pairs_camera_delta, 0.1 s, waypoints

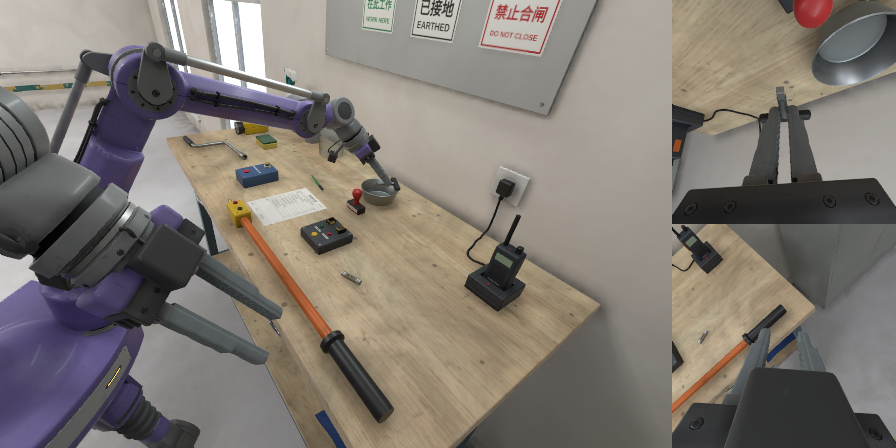R -71 101 299, 60 60 54, -20 76 -62, 32. L 146 -125 905, 61 63 48, -5 -58 82, 9. Camera 536, 5 -82 -58

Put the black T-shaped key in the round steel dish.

R: position x=+1 y=-1 z=+0 rotation rx=+0.0 ry=-0.4 rz=+0.5 | L: position x=-2 y=-15 z=+54 rotation rx=+0.1 ry=-0.3 rz=-0.2 grip=-9
